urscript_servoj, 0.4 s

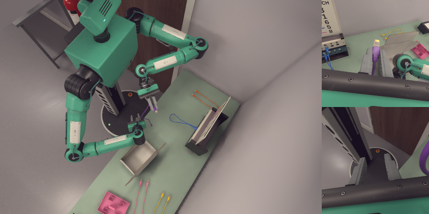R joints 10 47 -38 117 -81 89 -89, 290 -156 183, -57 62 -54, 73 69 1, 36. L joints 84 10 -88 134 27 -90 -95, 423 -126 463, 70 -51 -50, -59 -81 0, 13. Torso joints 839. Base. Camera 593 -433 1396, -14 33 -93, 87 49 4
servoj([0.1675, 0.8187, -0.6607, 2.0347, -1.4076, 1.5593, -1.5479]) # right
rq_move(171) # right
servoj([1.4731, 0.1721, -1.5368, 2.3450, 0.4652, -1.5783, -1.6555]) # left
rq_move(226) # left
set_torso([0.839])
set_base([0.000, 0.000, 0.0000])

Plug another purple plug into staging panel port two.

servoj([1.4734, 0.1718, -1.5363, 2.3446, 0.4668, -1.5786, -1.6560]) # left
rq_move(255) # left
set_base([0.000, 0.000, 0.0001])
